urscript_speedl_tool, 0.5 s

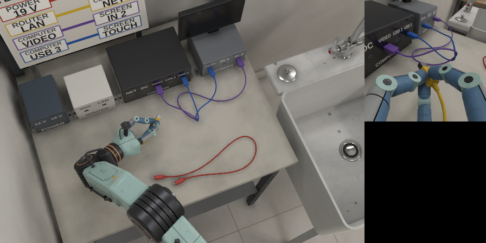R -73 1363 525, 67 28 69, 60 34 -72, 5, tips 0 -5 145, 12 6 146, -12 5 146. Base. Camera 1454, 1 93 36, 100 -1 0

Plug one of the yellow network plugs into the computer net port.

speedl(in_tool([-0.070, -0.069, 0.001, 0.85, 0.17, -0.69]), a=5)
rq_move(255)
set_thumb([0.000, 0.000, 0.000])
set_index([0.000, 0.000, 0.000])
set_middle([0.000, 0.000, 0.000])
set_base([0.000, 0.000, 0.000])
